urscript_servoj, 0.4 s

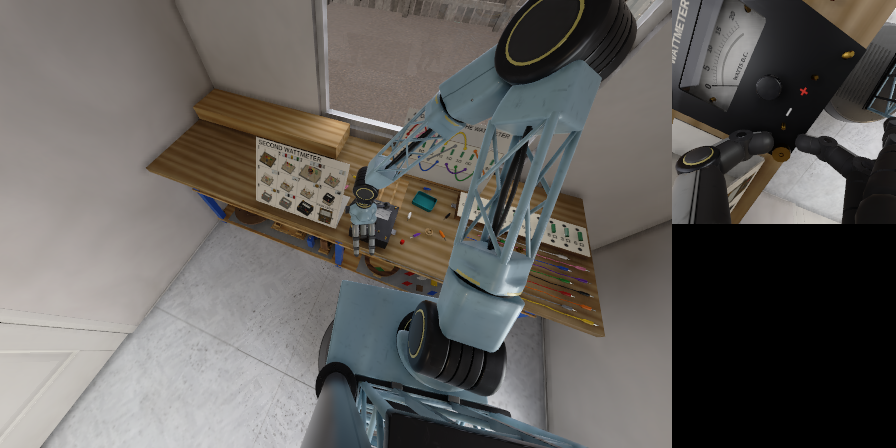R joints 6 42 38 133 -66 27 -109, 472 209 835, 0 0 -100, -96 -28 0, 25, tips 0 -25 157, 30 124 157, 0 24 160, -30 125 157. Torso joints 528. Base. Camera 4 216 1662, 48 10 -87, 20 -98 0
servoj([0.1094, 0.7381, 0.6621, 2.3157, -1.1535, 0.4710, -1.9029])
rq_move(212)
set_thumb([0.000, -0.025, 0.157])
set_index([0.030, 0.124, 0.157])
set_middle([0.000, 0.024, 0.160])
set_ring([-0.030, 0.125, 0.157])
set_torso([0.528])
set_base([0.000, 0.000, 0.0000])

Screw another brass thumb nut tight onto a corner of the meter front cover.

servoj([0.0777, 0.7588, 0.6752, 2.2760, -1.1261, 0.5006, -1.9012])
rq_move(209)
set_thumb([0.000, -0.026, 0.157])
set_base([0.000, 0.000, -0.0009])
